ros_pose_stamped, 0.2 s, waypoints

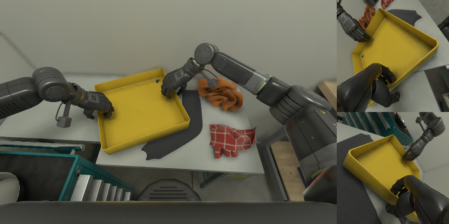R 497 -24 42, 19 7 -98, -35 94 0, 31, tips 15 24 125, 21 70 125, 4 71 125, -12 71 122, -28 72 109. L 380 280 43, 8 36 -93, -34 89 31, 32, tips 15 -23 124, 21 -71 125, 4 -70 125, -12 -71 122, -28 -72 109. Base. Head 0 55. Camera 72 2 532, 56 0 -83, 0 -100 0
right_pose: {position: {x: 0.4966, y: -0.0242, z: 0.0417}, orientation: {x: -0.179, y: 0.978, z: 0.018, w: 0.102}}
right_gripper: {position: 0.0310}
right_thumb: {thumb_x: 0.0151, thumb_y: 0.0243, thumb_z: 0.1246}
right_index: {index_x: 0.0209, index_y: 0.0696, index_z: 0.1253}
right_middle: {middle_x: 0.0041, middle_y: 0.0711, middle_z: 0.1249}
right_ring: {ring_x: -0.0124, ring_y: 0.0707, ring_z: 0.1217}
right_little: {little_x: -0.0276, little_y: 0.0720, little_z: 0.1090}
left_pose: {position: {x: 0.3797, y: 0.2800, z: 0.0426}, orientation: {x: -0.164, y: 0.969, z: 0.172, w: 0.072}}
left_gripper: {position: 0.0322}
left_thumb: {thumb_x: 0.0149, thumb_y: -0.0233, thumb_z: 0.1240}
left_index: {index_x: 0.0210, index_y: -0.0709, index_z: 0.1252}
left_middle: {middle_x: 0.0041, middle_y: -0.0701, middle_z: 0.1251}
left_ring: {ring_x: -0.0124, ring_y: -0.0708, ring_z: 0.1217}
left_little: {little_x: -0.0276, little_y: -0.0724, little_z: 0.1090}
base: {forward: 0.0000, left: 0.0000, turn_left: 0.000}
head: {pan: 0.000, tilt: 0.961}

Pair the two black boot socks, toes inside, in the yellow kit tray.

right_pose: {position: {x: 0.4965, y: -0.0240, z: 0.0421}, orientation: {x: -0.179, y: 0.978, z: 0.018, w: 0.102}}
right_gripper: {position: 0.0230}
right_thumb: {thumb_x: 0.0151, thumb_y: 0.0293, thumb_z: 0.1246}
right_index: {index_x: 0.0209, index_y: 0.0646, index_z: 0.1253}
right_middle: {middle_x: 0.0041, middle_y: 0.0671, middle_z: 0.1249}
right_ring: {ring_x: -0.0124, ring_y: 0.0657, ring_z: 0.1217}
right_little: {little_x: -0.0276, little_y: 0.0670, little_z: 0.1090}
left_pose: {position: {x: 0.3796, y: 0.2799, z: 0.0427}, orientation: {x: -0.164, y: 0.969, z: 0.172, w: 0.072}}
left_gripper: {position: 0.0259}
left_thumb: {thumb_x: 0.0149, thumb_y: -0.0263, thumb_z: 0.1240}
left_index: {index_x: 0.0210, index_y: -0.0669, index_z: 0.1252}
left_middle: {middle_x: 0.0041, middle_y: -0.0651, middle_z: 0.1251}
left_ring: {ring_x: -0.0124, ring_y: -0.0658, ring_z: 0.1217}
left_little: {little_x: -0.0277, little_y: -0.0674, little_z: 0.1090}
base: {forward: 0.0001, left: 0.0001, turn_left: 0.000}
head: {pan: 0.000, tilt: 0.960}
